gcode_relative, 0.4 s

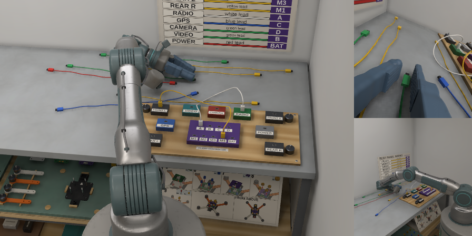R 654 -309 804, -44 -82 -36, -89 44 9, 21. Base. Camera -881 94 1964, 74 -17 -65, -24 -97 -3

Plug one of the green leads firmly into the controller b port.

G91 G1 X-0.3 Y0.0 Z-6.3
